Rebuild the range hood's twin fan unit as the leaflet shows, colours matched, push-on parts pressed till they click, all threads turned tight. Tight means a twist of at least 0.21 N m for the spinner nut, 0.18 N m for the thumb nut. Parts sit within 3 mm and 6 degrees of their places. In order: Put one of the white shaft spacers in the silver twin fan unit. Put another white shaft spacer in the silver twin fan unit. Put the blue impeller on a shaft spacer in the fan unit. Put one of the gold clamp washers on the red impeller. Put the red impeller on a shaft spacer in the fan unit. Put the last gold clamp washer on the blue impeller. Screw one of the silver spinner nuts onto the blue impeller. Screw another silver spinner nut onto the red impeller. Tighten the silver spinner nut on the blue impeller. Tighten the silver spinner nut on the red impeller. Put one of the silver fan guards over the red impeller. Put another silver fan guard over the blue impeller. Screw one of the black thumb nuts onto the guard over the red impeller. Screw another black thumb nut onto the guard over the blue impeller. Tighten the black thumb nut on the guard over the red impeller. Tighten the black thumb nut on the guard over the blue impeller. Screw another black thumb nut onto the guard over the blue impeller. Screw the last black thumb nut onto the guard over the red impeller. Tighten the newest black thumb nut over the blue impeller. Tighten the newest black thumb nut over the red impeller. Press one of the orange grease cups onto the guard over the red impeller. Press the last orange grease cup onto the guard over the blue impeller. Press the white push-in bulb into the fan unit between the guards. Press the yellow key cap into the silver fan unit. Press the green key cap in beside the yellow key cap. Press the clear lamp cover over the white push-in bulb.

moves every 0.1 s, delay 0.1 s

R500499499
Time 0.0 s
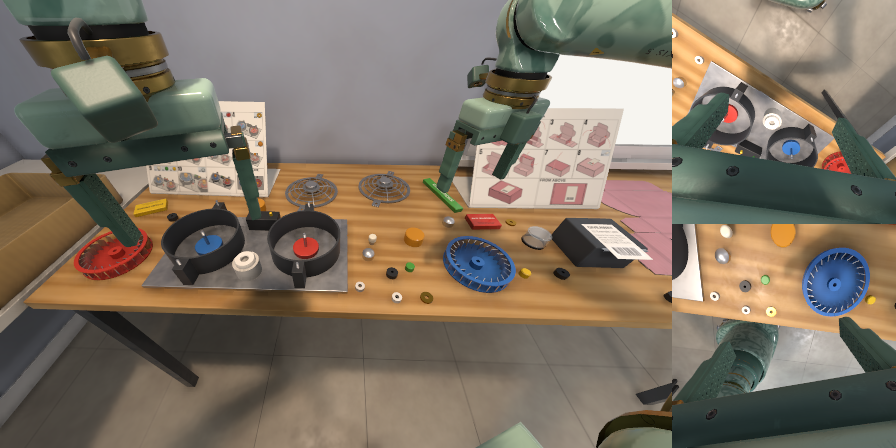C543 R562558337500600501594499534110e617512291 L467547297500600500406500467110e409492252

R500497499 L500497499
R500490499e501495500 L501490498e503488495
R500481498501500500500e501488500 L501481497501500500500e505478492
R501474497e500482498 L501474497e506473491
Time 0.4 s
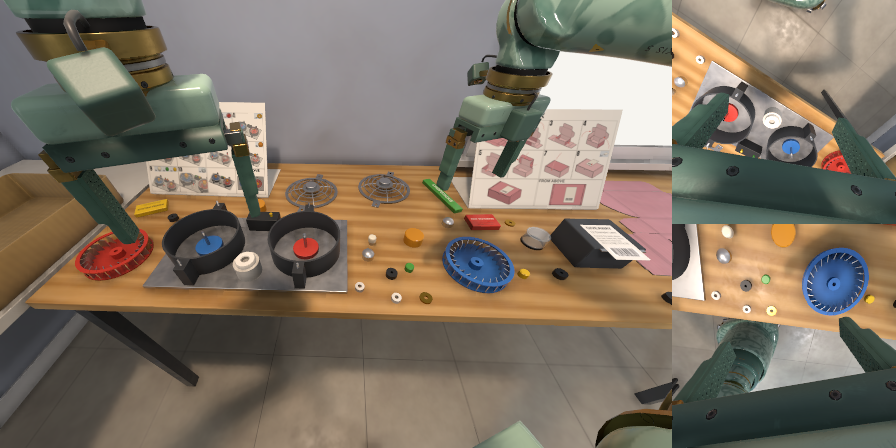C543 R562557338500600501594500534110e617513291 L467546297500600500406500467110e409492252

R501472498e499480499 L500471498e506475492
R500475500e498480499 L500474500e506477494
R499479501e498481499 L499480501e504479496
R500480500e499481499 L500481500e504480496
